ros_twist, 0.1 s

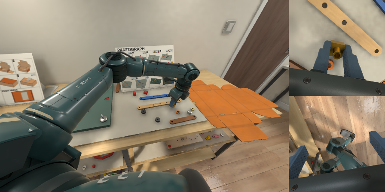R 248 -431 112, 0 0 -100, -84 -55 0, 110. L 545 45 47, 8 16 -98, 90 -43 0, 23. Base. Camera 108 34 426, 72 31 -63, 40 -92 0

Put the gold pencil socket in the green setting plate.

right_twist: {linear: {x: 0.000, y: 0.000, z: 0.000}, angular: {x: 0.00, y: 0.00, z: 0.00}}
right_gripper: {position: 0.110}
left_twist: {linear: {x: -0.032, y: 0.214, z: 0.043}, angular: {x: 0.00, y: 0.00, z: -0.19}}
left_gripper: {position: 0.013}
cmd_vel: {linear: {x: 0.000, y: 0.000}, angular: {z: 0.00}}
